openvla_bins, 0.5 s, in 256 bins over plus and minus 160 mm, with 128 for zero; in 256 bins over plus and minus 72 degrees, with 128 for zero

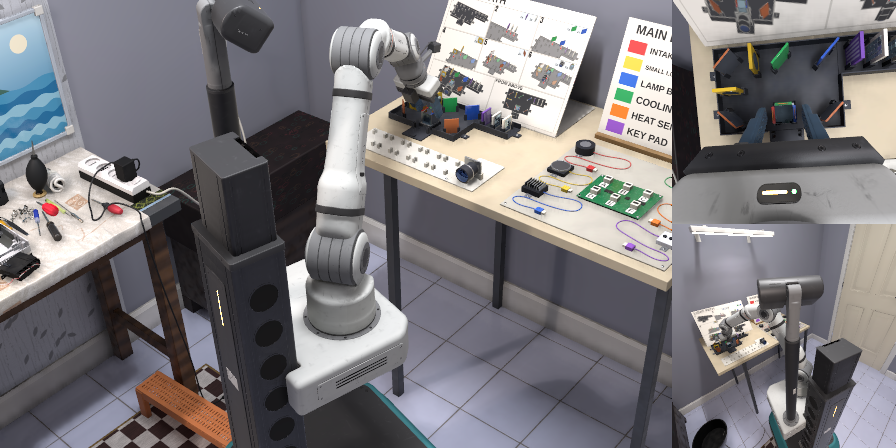R 235 -290 2340, 36 53 77, 73 35 -58, 50. Base. Camera 1968, -7 -82 -57

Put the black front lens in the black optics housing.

136 119 86 127 128 129 129 128 128 128
